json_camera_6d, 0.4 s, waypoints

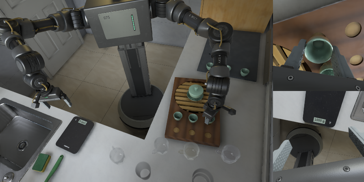R -405 75 938, 16 61 78, -99 11 12, 110. L 402 150 983, 16 60 78, -70 63 -34, 47. Base. Camera 1010, -16 -61 -78
{"right": {"position": [-0.405, 0.075, 0.938], "rotation": [0.011, 0.789, -0.615, -0.987, 0.106, 0.118], "gripper": 0.110}, "left": {"position": [0.402, 0.150, 0.983], "rotation": [0.700, 0.488, -0.521, -0.696, 0.630, -0.345], "gripper": 0.047}, "base": [0.000, 0.000, 0.000]}

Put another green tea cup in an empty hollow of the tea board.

{"right": {"position": [-0.405, 0.075, 0.938], "rotation": [0.011, 0.789, -0.615, -0.987, 0.106, 0.118], "gripper": 0.110}, "left": {"position": [0.404, 0.159, 0.993], "rotation": [0.700, 0.488, -0.521, -0.695, 0.630, -0.345], "gripper": 0.045}, "base": [0.000, 0.000, 0.000]}
